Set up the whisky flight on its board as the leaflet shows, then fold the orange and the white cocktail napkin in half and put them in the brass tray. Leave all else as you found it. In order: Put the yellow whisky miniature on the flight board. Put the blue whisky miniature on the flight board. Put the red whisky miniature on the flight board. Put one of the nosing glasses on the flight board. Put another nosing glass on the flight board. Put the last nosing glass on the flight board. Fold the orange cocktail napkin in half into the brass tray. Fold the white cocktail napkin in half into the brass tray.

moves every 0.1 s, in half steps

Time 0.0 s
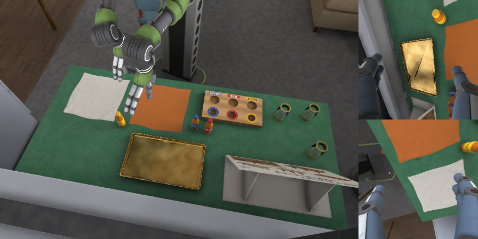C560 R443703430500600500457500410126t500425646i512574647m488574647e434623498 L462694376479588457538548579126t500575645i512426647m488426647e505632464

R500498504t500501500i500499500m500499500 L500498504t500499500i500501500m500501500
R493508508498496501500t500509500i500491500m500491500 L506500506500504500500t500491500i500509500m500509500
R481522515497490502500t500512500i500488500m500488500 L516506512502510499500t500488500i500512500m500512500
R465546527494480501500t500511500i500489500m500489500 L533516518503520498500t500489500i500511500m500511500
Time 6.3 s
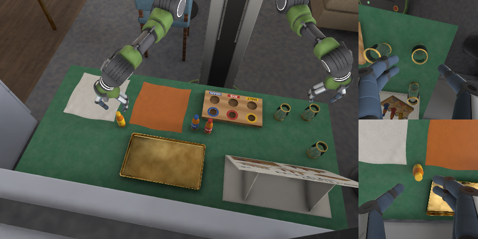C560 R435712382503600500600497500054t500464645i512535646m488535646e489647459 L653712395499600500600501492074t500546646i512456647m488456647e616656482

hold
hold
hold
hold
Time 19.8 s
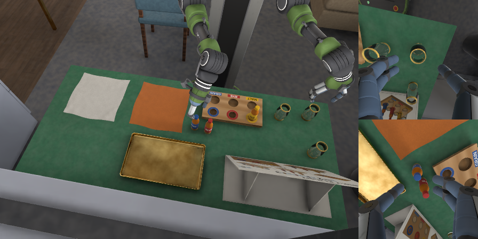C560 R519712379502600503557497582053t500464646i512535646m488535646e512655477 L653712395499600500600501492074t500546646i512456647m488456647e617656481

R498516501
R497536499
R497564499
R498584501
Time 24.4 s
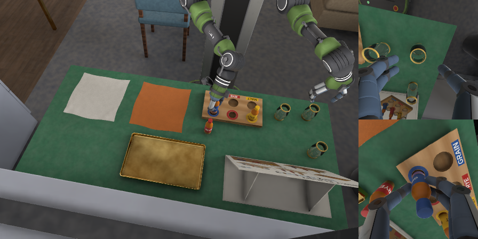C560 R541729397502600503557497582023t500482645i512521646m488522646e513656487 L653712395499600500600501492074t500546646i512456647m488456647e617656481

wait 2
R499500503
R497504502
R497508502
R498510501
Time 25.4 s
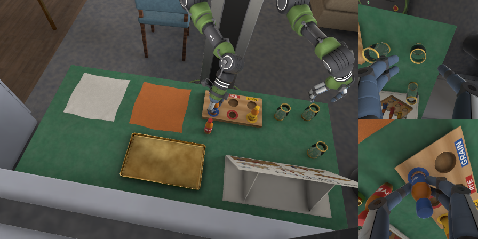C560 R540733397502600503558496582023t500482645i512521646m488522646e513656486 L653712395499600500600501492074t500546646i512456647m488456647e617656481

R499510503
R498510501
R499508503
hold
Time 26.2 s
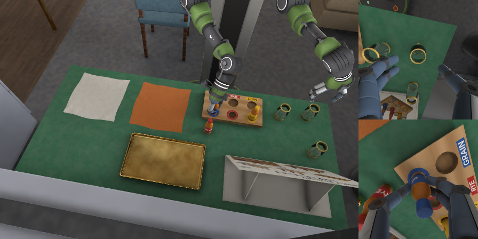C560 R540734397502600503558496582022t500482645i512521646m488522646e514656485 L653712395499600500600501492074t500546646i512456647m488456647e617656481

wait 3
Rt500511496i500491497m500489497
R499498503t500503499i500498499m500497499
R499496503t500499500i500501500m500501500
R499494503t500498500i500502500m500502500
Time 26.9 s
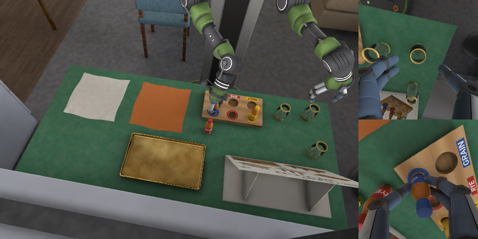C560 R540734397502600503558496582024t500481645i512522646m488522647e513656485 L653712395499600500600501492074t500546646i512456647m488456647e617656481

R499478503t500497500i500503500m500503500
R499462503t500493500i500505500m500505500
R499446503t500485500i500513500m500512500
R499438503500498500500i500510500m500510500
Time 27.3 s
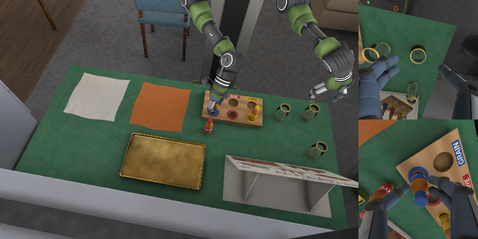C560 R540730397502600503558496582033t500476645i512526646m488526647e513656487 L653712395499600500600501492074t500546646i512456647m488456647e617656481

R499438503
R501442502500494500500
R498442497502488499500
R496440484502482499500
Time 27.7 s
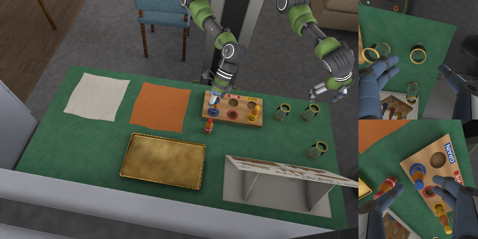C560 R541718397502600503555496583053t500464645i512535646m488535647e512656488 L653712395499600500600501492074t500546646i512456647m488456647e617656481

R486448455500472500500
R477462426500466500500
R471482406498464501500
R467496404498466501500
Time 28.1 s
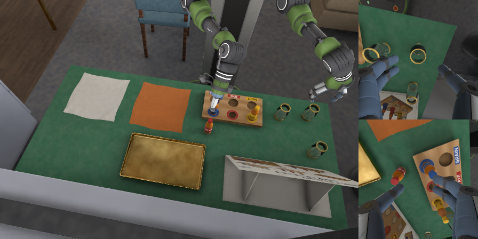C560 R537711386501600504539496592054t500464645i512535646m488535647e514656482 L653712395499600500600501492074t500546646i512456647m488456647e617656481

R471502420498474501500
R478502444498480501500
R488502470
hold
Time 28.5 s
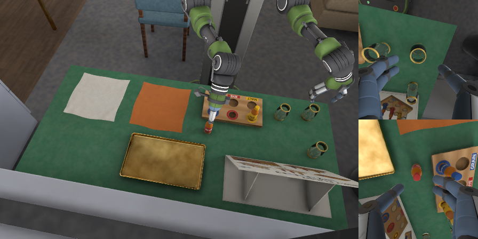C560 R533712374500600504526496596054t500464645i512535646m488535647e515654473 L653712395499600500600501492074t500546646i512456647m488456647e617656481

hold
R499498503
hold
R499502503
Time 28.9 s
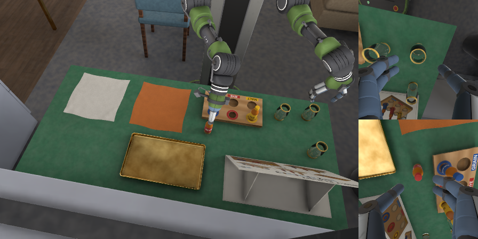C560 R533712374500600503526497597054t500464645i512535646m488535647e515654473 L653712395499600500600501492074t500546646i512456647m488456647e617656481

R499516503499500498500
R499536503
R497564504
R499584503
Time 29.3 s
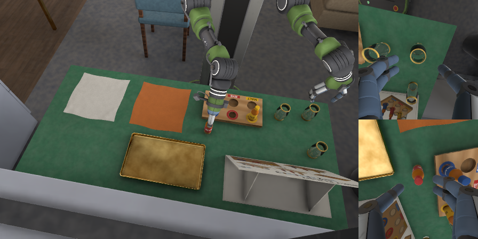C560 R533719374501600503526497597054t500464645i512535646m488535647e515654473 L653712395499600500600501492074t500546646i512456647m488456647e617656481

R499592503
R501588502
R500570500
R499550503
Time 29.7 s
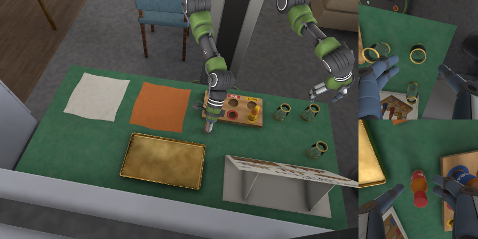C560 R533733374501600503526496597054t500464645i512535646m488535647e516653470 L653712395499600500600501492074t500546646i512456647m488456647e617656481

R499526503
R499510503
hold
hold
Rt500504500i500496500m500496500
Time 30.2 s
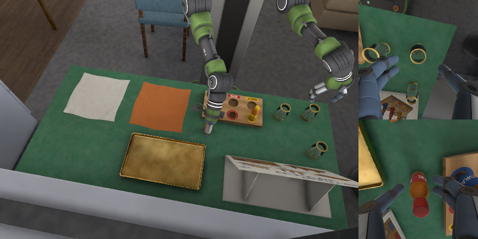C560 R533736374501600503526497597054t500464645i512535646m488535647e516653469 L653712395499600500600501492074t500546646i512456647m488456647e617656481

Rt500505500i500495500m500495500
Rm500495500
Rt500505500i500495500m500495500
Rt500504500i500495500m500495500
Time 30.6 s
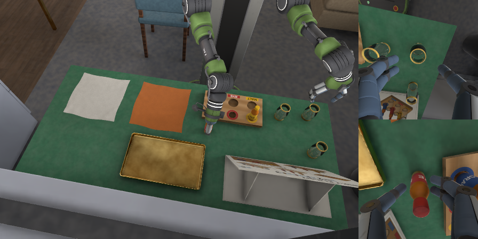C560 R533736374501600503526497597042t500470645i512529646m488529647e516653469 L653712395499600500600501492074t500546646i512456647m488456647e617656481

Rt500505500i500495500m500495500
Rt500504500i500495500m500495500
Rt500504500i500495500m500495500
Rt500504500i500495500m500495500
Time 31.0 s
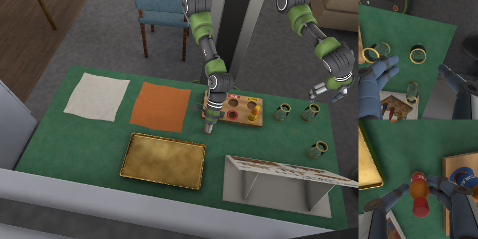C560 R533736374501600503526497597032t500475645i512524646m488524647e516653469 L653712395499600500600501492074t500546646i512456647m488456647e617656481

Rt500504500i500495500m500495500
Rt500504500i500496500m500495500
Rt500504500i500499500m500495500
Rt500499500m500499500
Rt500507498i500494498m500495498
Rt500514495i500489496m500490496
hold
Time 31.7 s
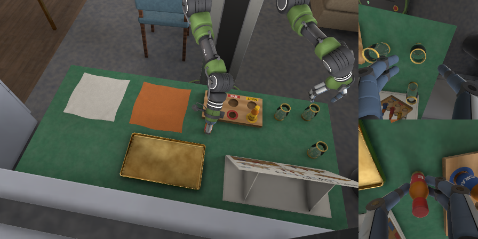C560 R533737374501600503526497597023t500479645i512520646m488519646e516653469 L653712395499600500600501492074t500546646i512456647m488456647e617656481

Ri500490497m500490496
Rm500490497
R498494501
R499480503
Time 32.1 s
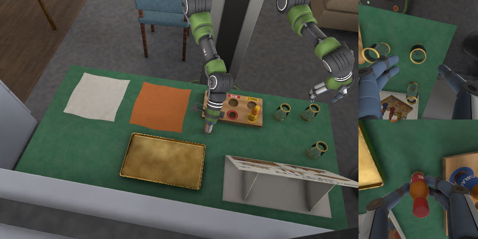C560 R533736374501600503526497597023t500479645i512520646m488519646e516653469 L653712395499600500600501492074t500546646i512456647m488456647e617656481

R504462503
R525448509
R553442516502498499500
R580446533502496499500t500513495i500489497m500489496
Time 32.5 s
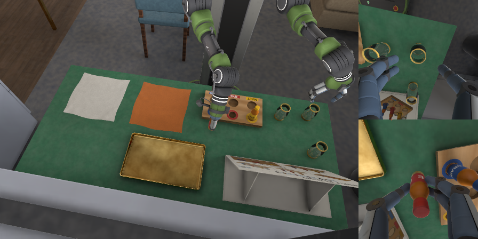C560 R537729375501600503525497597023t500479645i512520646m488519646e516653471 L653712395499600500600501492074t500546646i512456647m488456647e617656481

R598456548502492499500t500515494i500487496m500488495
R603474566500492500500t500517493i500486495m500486495
R599492575500492500500t500517493i500485495m500485495
R580508574500492500500
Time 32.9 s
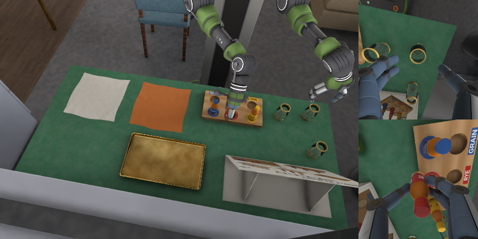C560 R554724385501600503521497598022t500480644i512520646m488519646e518654476 L653712395499600500600501492074t500546646i512456647m488456647e617656481

R562518562
R534528541502496499500
R517530522
R504520507
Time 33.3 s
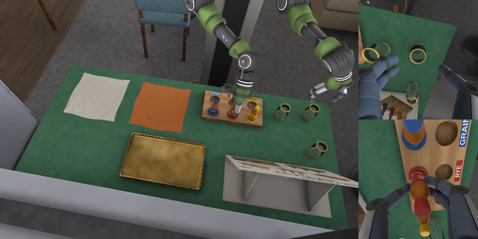C560 R563729393501600504518496598022t500480644i512520646m488519646e519655479 L653712395499600500600501492074t500546646i512456647m488456647e617656481

R501508502
hold
hold
hold
R500502504
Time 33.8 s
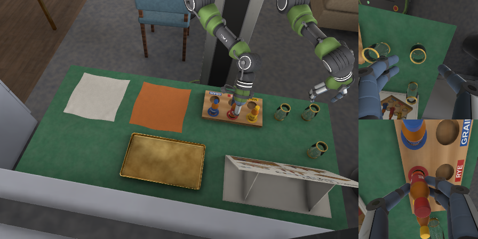C560 R563729393501600504518496598022t500480644i512520646m488519646e519655479 L653712395499600500600501492074t500546646i512456647m488456647e617656481

R501506506
R501510506
R499512503
R499512503
